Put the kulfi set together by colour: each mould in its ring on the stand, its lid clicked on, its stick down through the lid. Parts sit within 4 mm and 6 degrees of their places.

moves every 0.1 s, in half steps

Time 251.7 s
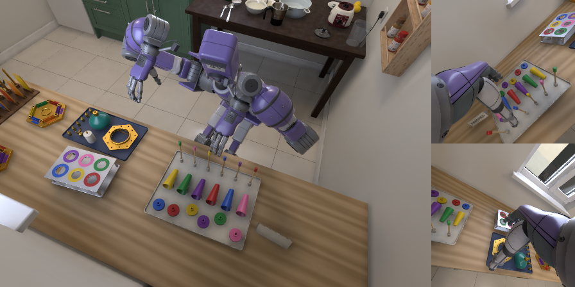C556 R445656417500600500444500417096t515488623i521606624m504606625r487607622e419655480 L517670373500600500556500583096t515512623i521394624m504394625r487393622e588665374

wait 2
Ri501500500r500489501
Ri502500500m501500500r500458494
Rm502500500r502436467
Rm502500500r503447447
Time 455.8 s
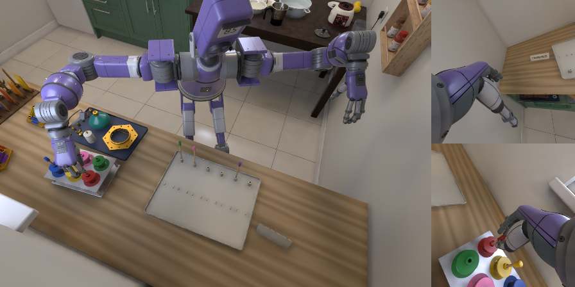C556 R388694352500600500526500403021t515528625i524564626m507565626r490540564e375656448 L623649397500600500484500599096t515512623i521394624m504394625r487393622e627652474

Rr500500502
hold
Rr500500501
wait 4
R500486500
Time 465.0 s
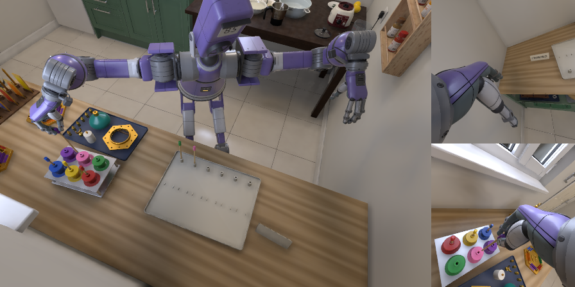C556 R369666375501600500408501460004t515537624i524557626m506555626r490541562e375658447 L623649397500600500484500599096t515512623i521394624m504394625r487393622e627652474

R447500520499516502500
R472500510501510502500
R492500502
R502500499500500500500
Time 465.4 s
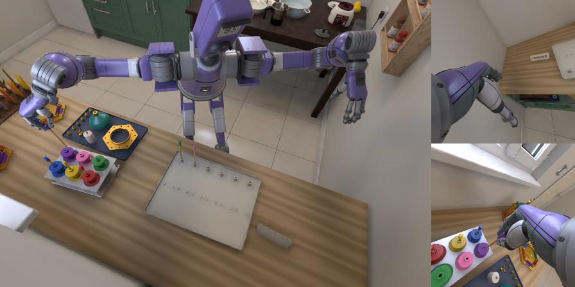C556 R362666378500600500405500468004t515537624i524557626m506555626r490541562e375658449 L623649397500600500484500599096t515512623i521394624m504394625r487393622e627652474

R502500499
R498500501
R488502501
R480502501498500501500
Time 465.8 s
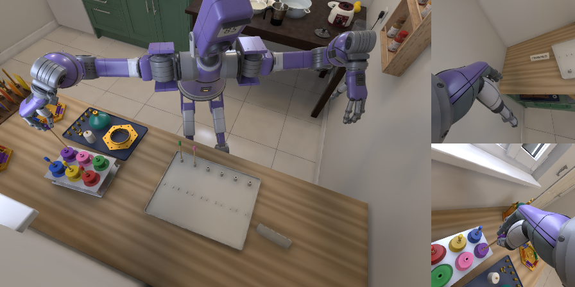C556 R361666378500600500406500467004t515537624i524557626m506555626r490541562e375658449 L623649397500600500484500599096t515512623i521394624m504394625r487393622e627652474

R478502502
R480504501
R488506501
R496508501
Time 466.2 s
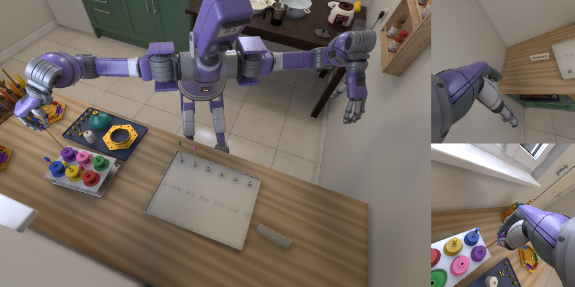C556 R357667378500600499405500467004t515537624i524557626m506555626r490541562e375658451 L623649397500600500484500599096t515512623i521394624m504394625r487393622e627652474

R500510500
R500510500
R500510500
R500510500
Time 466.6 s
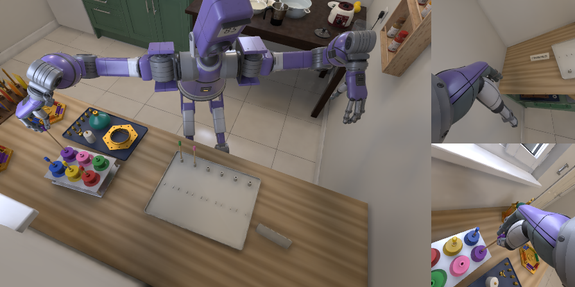C556 R357668378500600499406500467004t515537624i524557626m506555626r490541562e375659452 L623649397500600500484500599096t515512623i521394624m504394625r487393622e627652474

hold
hold
hold
R502520499
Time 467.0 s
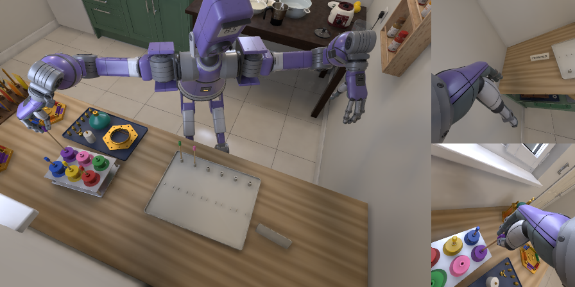C556 R357670378500600499406500467004t515537624i524557626m506555626r490541562e375659452 L623649397500600500484500599096t515512623i521394624m504394625r487393622e627652474

R502542499
R502554501
R502558501
R502560501
